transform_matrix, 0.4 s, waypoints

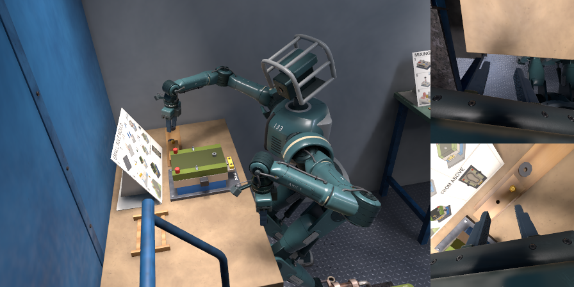R 567 -253 962, 14 -7 -99, -45 -90 0, 43. L 255 416 984, 0 0 -100, -8 -100 0, 42. Base. Camera 405 1221 1818, -2 -83 -55, -99 8 -8
right matrix: 0.885 -0.445 0.138 0.567 -0.440 -0.895 -0.067 -0.253 0.153 -0.002 -0.988 0.962; gripper: 0.043
left matrix: 0.997 -0.080 -0.004 0.255 -0.080 -0.997 -0.004 0.416 -0.004 0.004 -1.000 0.984; gripper: 0.042
base: 0.000 0.000 0.000

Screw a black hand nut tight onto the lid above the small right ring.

right matrix: 0.680 -0.726 0.100 0.576 -0.718 -0.687 -0.109 -0.363 0.148 0.002 -0.989 0.933; gripper: 0.047
left matrix: 0.997 -0.080 -0.005 0.255 -0.080 -0.997 -0.004 0.416 -0.004 0.004 -1.000 0.984
